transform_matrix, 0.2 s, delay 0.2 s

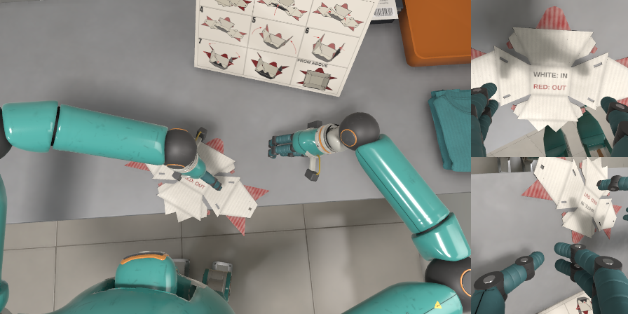R 444 -241 932, -1 52 -85, -1 85 52, 12, tips 0 -15 145, 12 14 146, -12 14 146. L 382 -33 904, -1 0 -100, -43 -90 1, 126, tips 0 73 145, 12 -72 146, -12 -72 147. Base. Camera 242 -149 1772, 21 2 -98, 8 -100 0
right matrix: -1.000 -0.008 -0.006 0.444 -0.010 0.852 0.523 -0.241 0.001 0.523 -0.852 0.932; gripper: 0.012; thumb: 0.000 -0.015 0.145; index: 0.012 0.014 0.146; middle: -0.012 0.014 0.146
left matrix: 0.904 -0.428 -0.012 0.382 -0.428 -0.904 -0.003 -0.033 -0.010 0.008 -1.000 0.904; gripper: 0.126; thumb: 0.000 0.073 0.145; index: 0.012 -0.072 0.146; middle: -0.012 -0.072 0.147
base: 0.000 0.000 0.000

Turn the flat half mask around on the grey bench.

right matrix: -1.000 -0.008 -0.007 0.445 -0.010 0.852 0.523 -0.241 0.002 0.523 -0.852 0.932; gripper: 0.014; thumb: 0.000 -0.016 0.146; index: 0.012 0.015 0.146; middle: -0.012 0.015 0.146
left matrix: 0.904 -0.428 -0.005 0.379 -0.428 -0.904 -0.010 -0.033 0.000 0.011 -1.000 0.845; middle: -0.012 -0.072 0.146
